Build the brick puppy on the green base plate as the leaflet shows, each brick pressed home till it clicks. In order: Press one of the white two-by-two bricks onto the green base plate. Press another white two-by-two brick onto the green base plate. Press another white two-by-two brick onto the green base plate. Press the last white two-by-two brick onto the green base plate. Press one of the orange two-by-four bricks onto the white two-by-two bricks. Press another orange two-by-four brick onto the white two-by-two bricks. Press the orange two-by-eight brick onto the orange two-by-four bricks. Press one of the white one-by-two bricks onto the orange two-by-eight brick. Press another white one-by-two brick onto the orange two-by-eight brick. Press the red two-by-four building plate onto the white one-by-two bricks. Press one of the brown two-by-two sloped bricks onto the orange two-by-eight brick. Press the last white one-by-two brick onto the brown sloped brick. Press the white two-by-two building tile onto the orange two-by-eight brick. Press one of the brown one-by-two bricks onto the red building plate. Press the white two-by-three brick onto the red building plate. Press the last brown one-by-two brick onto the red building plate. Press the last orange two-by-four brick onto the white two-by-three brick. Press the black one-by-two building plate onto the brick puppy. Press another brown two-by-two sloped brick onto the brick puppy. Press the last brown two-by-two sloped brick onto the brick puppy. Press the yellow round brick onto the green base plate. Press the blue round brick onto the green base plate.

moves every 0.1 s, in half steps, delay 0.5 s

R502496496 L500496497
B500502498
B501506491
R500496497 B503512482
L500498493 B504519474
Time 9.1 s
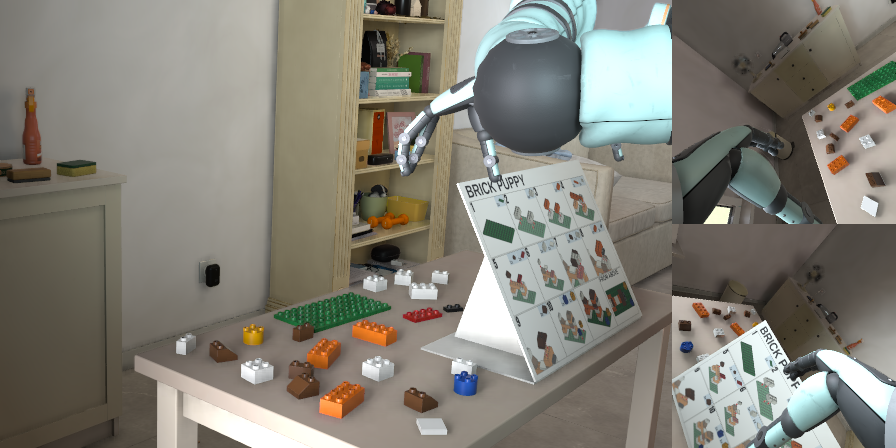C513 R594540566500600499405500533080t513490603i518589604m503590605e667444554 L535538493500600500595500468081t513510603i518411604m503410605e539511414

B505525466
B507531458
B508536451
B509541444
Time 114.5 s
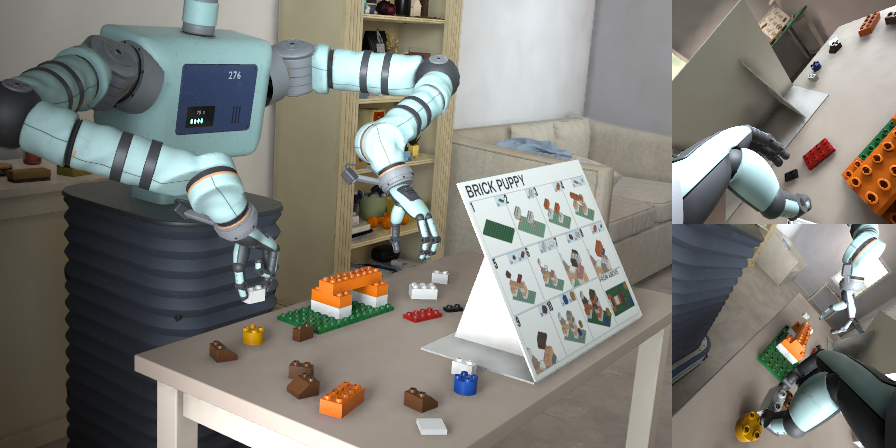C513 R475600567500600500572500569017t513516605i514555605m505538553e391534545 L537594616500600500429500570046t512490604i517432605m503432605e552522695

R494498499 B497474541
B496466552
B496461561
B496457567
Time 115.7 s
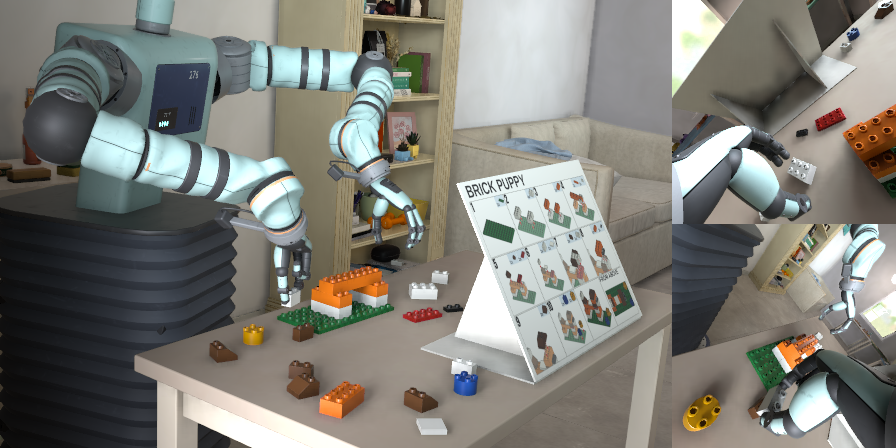C513 R490600565500600500542500591017t513516605i514555605m505538553e417534517 L531594634500600500408500540046t512490604i517432605m503432605e520522712

R499496506500500500500
hold
hold
hold
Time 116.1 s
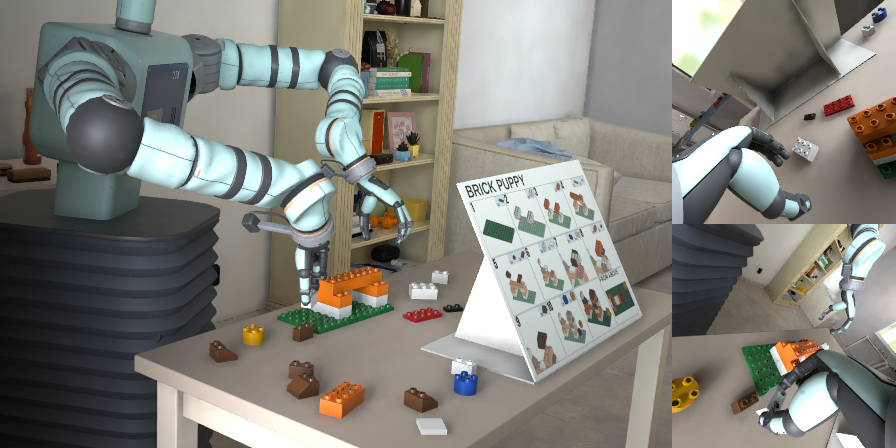C513 R496600566500600500528500596017t514516605i514555605m505538553e433534507 L526593640500600500403500526046t512490604i517432605m503432605e501522717

hold
R505490514500504500500
R512482531500510500500
R520478549500520500500
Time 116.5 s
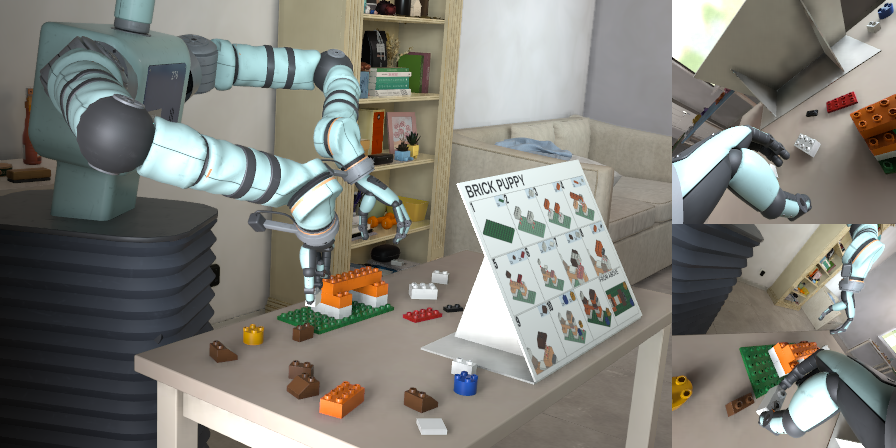C513 R497600567500600500526500596017t514516605i514555605m505538553e436534505 L526594642500600500403500524046t512490604i517432605m503432605e498522717

R528476564500530500500
R533478572500536500500
R533482575500538500500
R529488565499538498500
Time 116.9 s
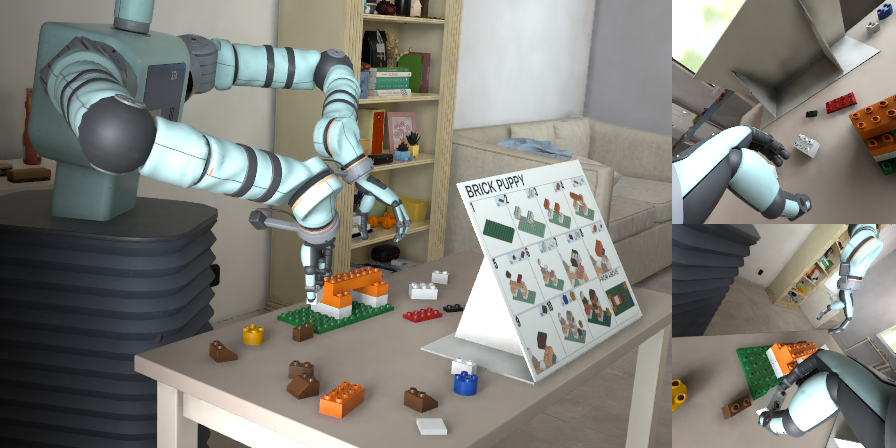C513 R498599569500600500529500596017t514516605i514555605m505538553e437534506 L526593641500600500403500524046t512490604i517432605m503432605e499522717

R521496551499534498500
R511508529502522499500
R504514512502510499500
R500510503
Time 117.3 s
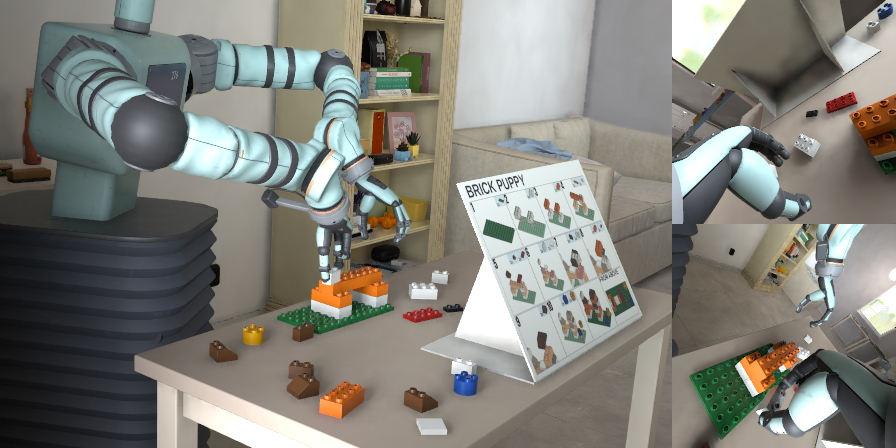C513 R505595583499600500550500587017t514516605i514555605m505538553e445533510 L526594641500600500403500524046t512490604i517432605m503432605e499522717

hold
hold
R497496502500502500500
Rt501519495i502482494
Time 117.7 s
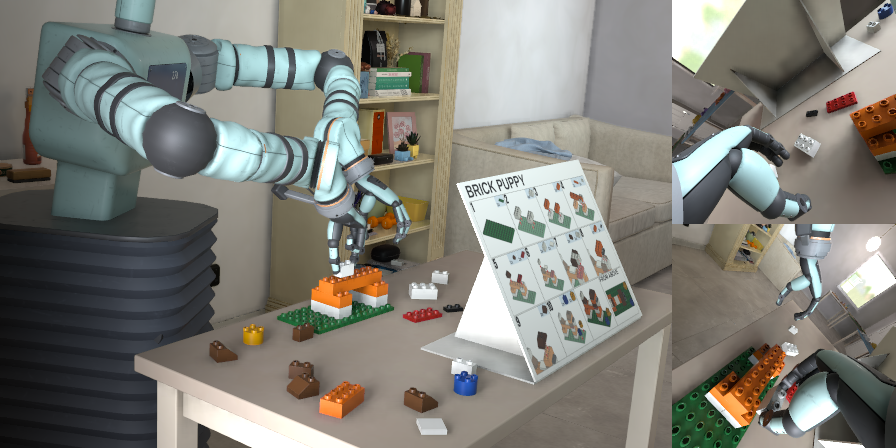C513 R509596592500600500567500575017t514516605i514555605m505538553e453536516 L526594642500600500403500524046t512490604i517432605m503432605e499522717

hold
hold
R497498500499498498500
R497500500498496497500
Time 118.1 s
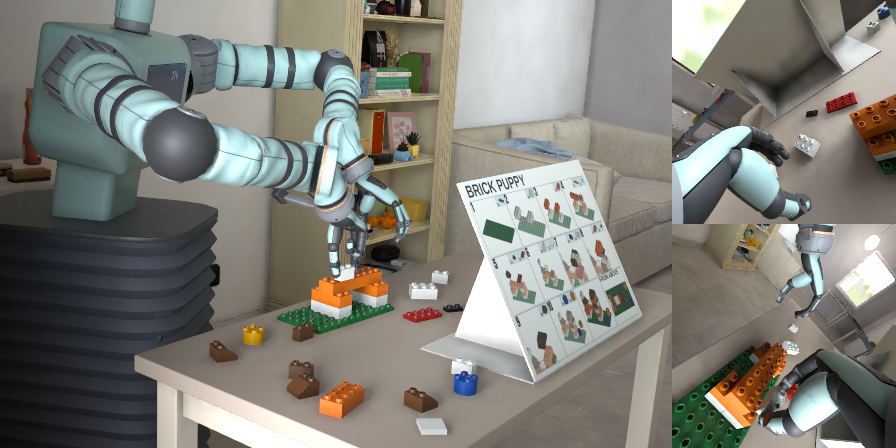C513 R510596592500600500568500574017t514516605i514555605m505538553e453538516 L526594641500600500403500524046t512490604i517432605m503432605e499522717

R497504500497496500500
R498508501
R498508501
R498508501
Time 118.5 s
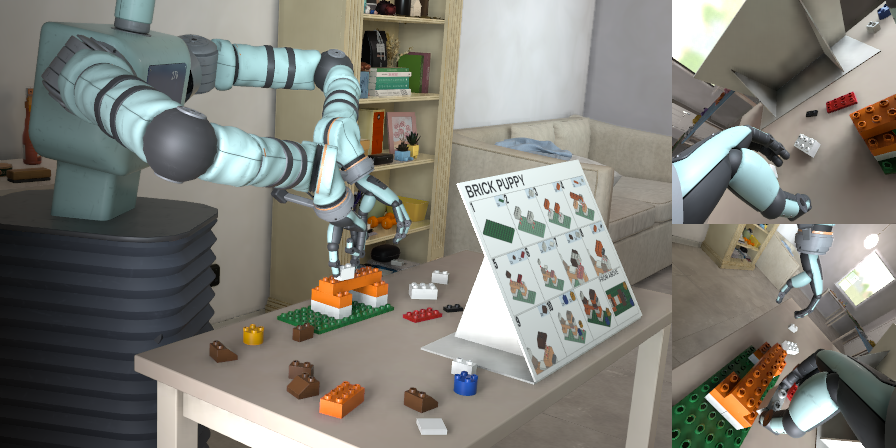C513 R509596592500600500568500574017t514517604i513555606m505538553e453538516 L526594641500600500403500524046t512490604i517432605m503432605e499522717

R497508502
R497508502t500519495i503481493
R497506502
R497506502
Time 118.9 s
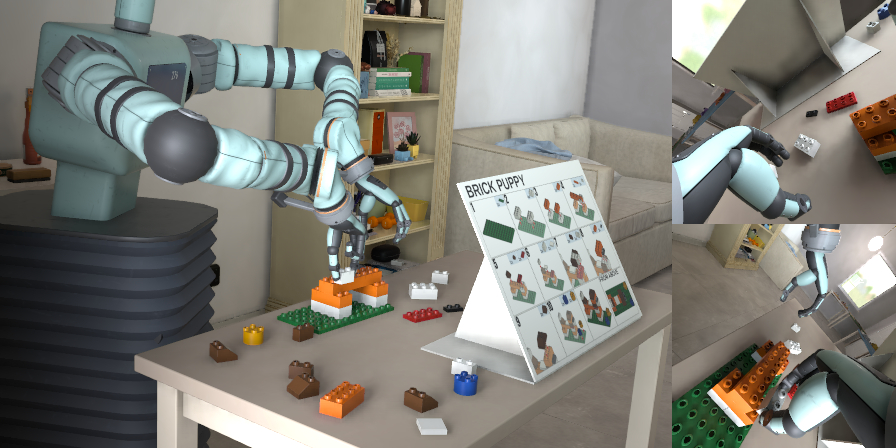C513 R509598592500600499566501575017t514517604i513555606m505538553e453538516 L526594641500600500403500524046t512490604i517432605m503432605e499522717

R498504501
hold
hold
hold
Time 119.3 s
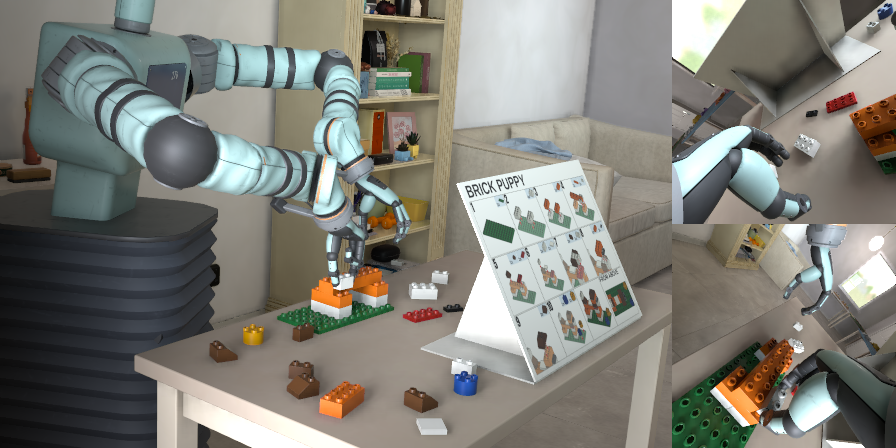C513 R509601592500600499566501575017t514517604i514555606m505538553e453540517 L526594641500600500403500524046t512490604i517432605m503432605e499522717

R496498501502504499500
R496498501505508497500
R496498501503508498500
R497498500502504499500
R497500500
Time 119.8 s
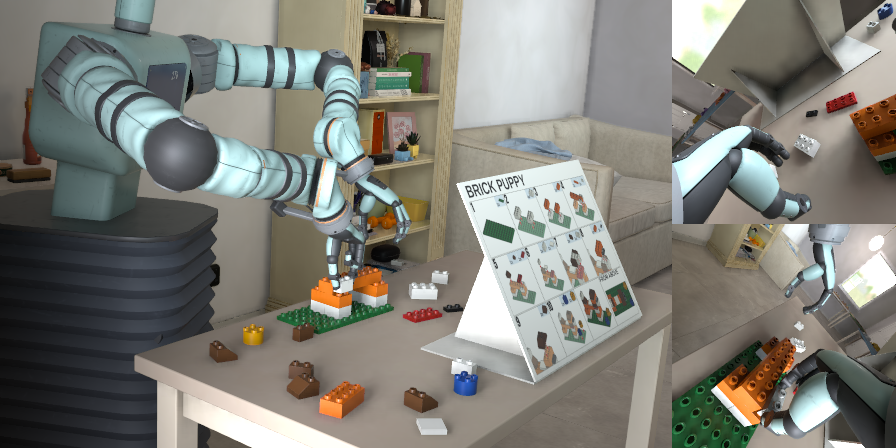C513 R509602592500600499566501575017t513517604i514555606m505538553e453541517 L526594641500600500403500524046t512490604i517432605m503432605e499522717

R498502501t503519496
R498502501
R498504501
R498504501
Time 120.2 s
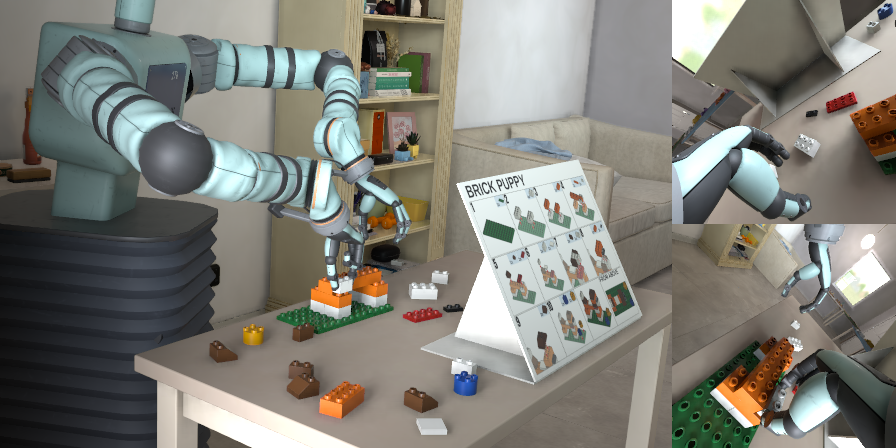C513 R509602592502600501569498572017t513517604i514555606m505538553e452542516 L526594641500600500403500524046t512490604i517432605m503432605e499522717

R498504501
R498506501
R497506500
R497506500
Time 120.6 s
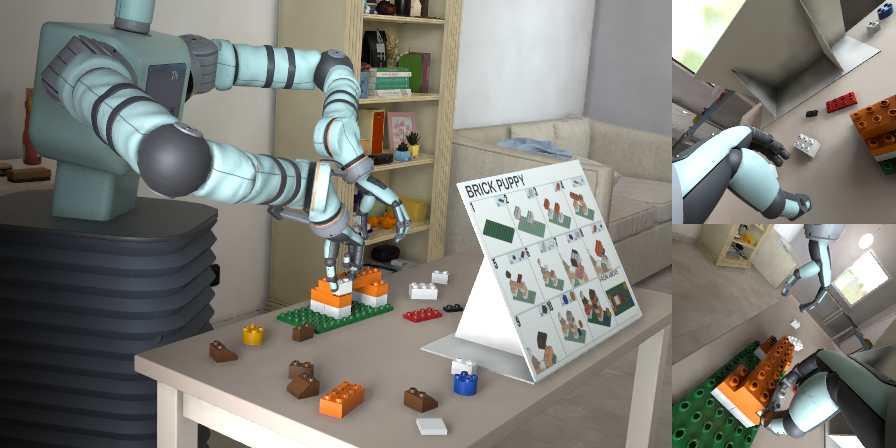C513 R509603592502600501570498572017t513516605i514555605m505538553e452543516 L526594641500600500403500524046t512490604i517432605m503432605e499522717

R498506501
R498508501
R498510501
R500498500
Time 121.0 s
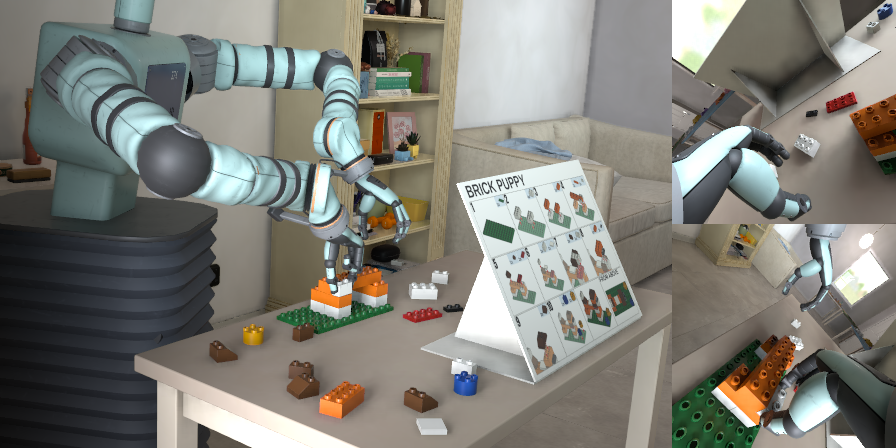C513 R509604592502600501570498572017t513516605i514554605m505538553e452543517 L526594642500600500403500524046t512490604i517432605m503432605e499522717

hold
R498500501
hold
hold
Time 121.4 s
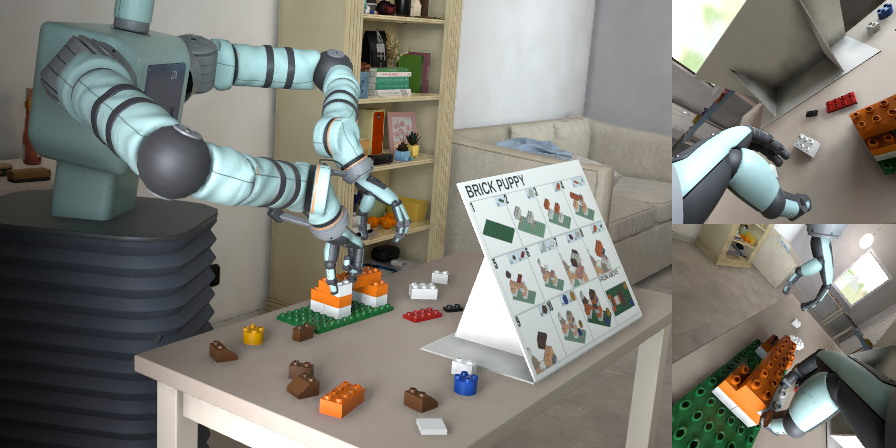C513 R509604592502600501570498572017t513516605i514554605m505538553e452543517 L526593642500600500403500524046t512490604i517432605m503432605e499522717

hold
R498496501t502515497i501486496
R498494501t501505499i500495499
Rt500499500i500501500
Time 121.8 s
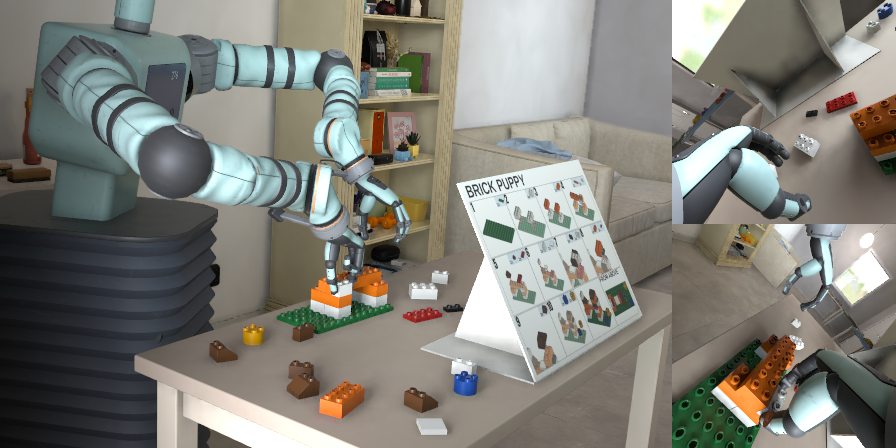C513 R509604592502600501570498572017t514516605i514554605m505538553e452543517 L526594641500600500403500524046t512490604i517432605m503432605e499522717

R498492501t500498500
R497478500500502500500t500498500i500502500
R499464498500506500500t500498500i500502500
R508460487500524500500t500495500i500507500m500500501
R522462472500546500500t500491500i500513500m500499505
R537474452498558501500t499487500i499517500m500500505
R550486436498564501500t500484500i499519500m500500505
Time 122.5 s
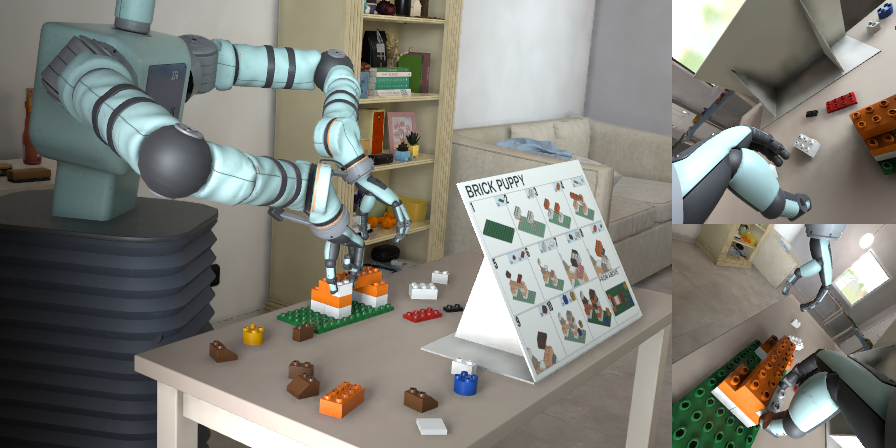C513 R509603592502600501570498572020t513514605i514556606m505538553e452543516 L526594641500600500403500524046t512490604i517432605m503432605e499522717

R555498425500564500500t500490500m500500505
R556508419500562500500t500496499
R552514414500562500500m500500503
R548516412500562500500m500500502
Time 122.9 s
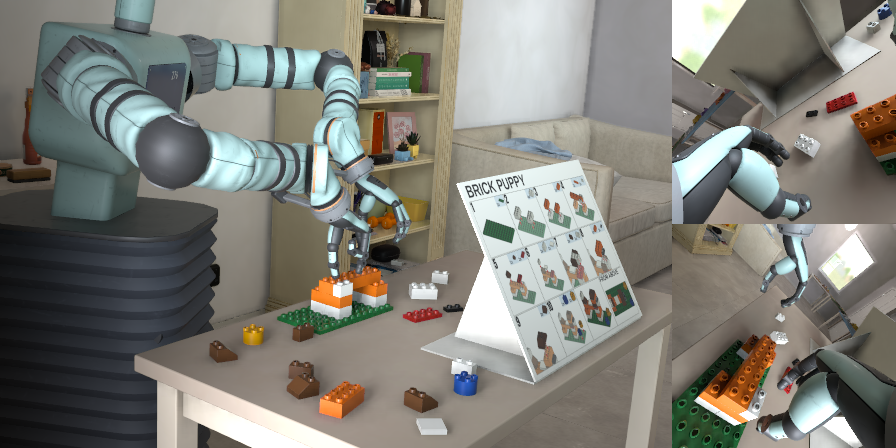C513 R512595589502600501582498557027t513510605i514563606m505537554e451540515 L526593642500600500403500524046t512490604i517432605m503432605e499522717

R547514413497562500500
R548510415497560500500
R554506420498554501500
R557506431498544501500
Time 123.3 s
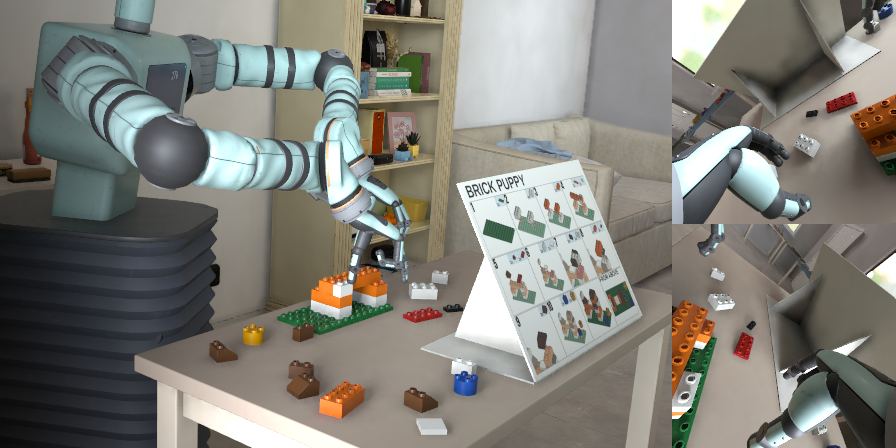C513 R524595573500600500599499513050t513496605i513581606m505537560e451540515 L526594641500600500403500524046t512490604i517432605m503432605e499522717

R556506448499532498500e538502537
R551508462499520498500
R540506474499510498500
R527506486499504498500
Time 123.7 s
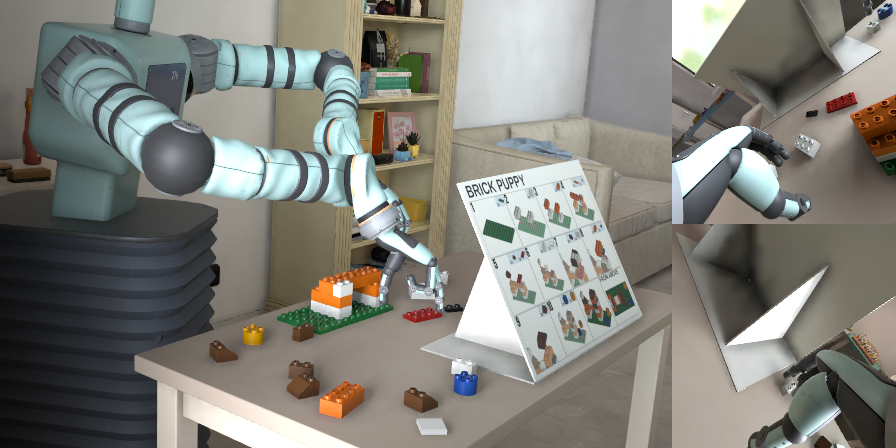C513 R535598553500600500594500466050t513497604i513582606m505537562e453542517 L526593641500600500403500524046t512490604i517432605m503432605e499522717

R513500494
R502498499
hold
hold
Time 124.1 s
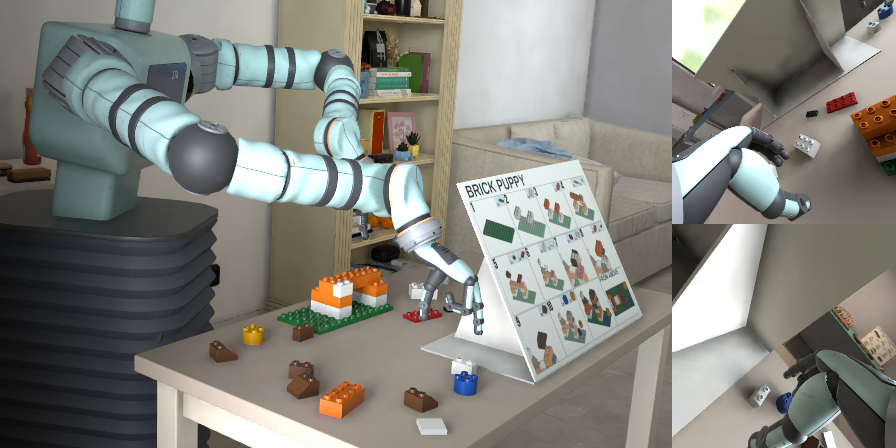C513 R548601540499600501582501443050t513497604i513582606m505537562e460543524 L526593641500600500403500524046t512490604i517432605m503432605e499522717

hold
R498512501t500507500i500496499
R500528500500502500500t500513500i500490499
R501538502t500514500i500490499
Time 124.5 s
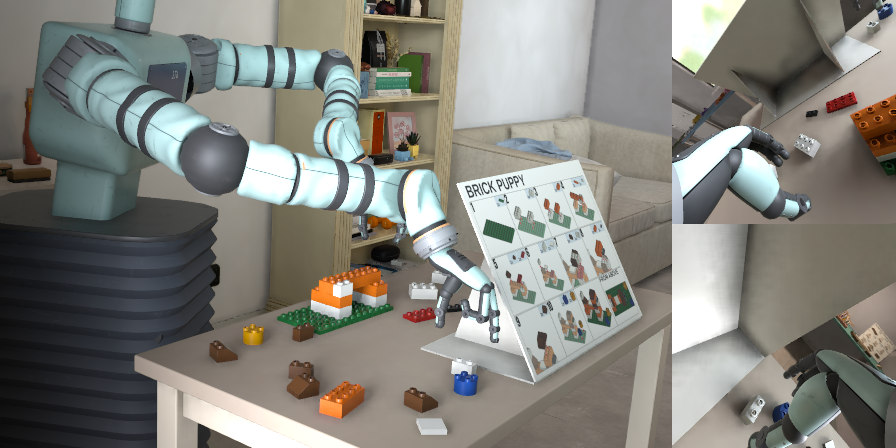C513 R552602538500600500581500441050t513497604i513582606m505537562e463543527 L526594641500600500403500524046t512490604i517432605m503432605e499522717

R500544503t500513500i500488500
R497538502t500512500i500487500
R496526501t500511500i500487500
Ri500488500
R498500501t500507500i500496500
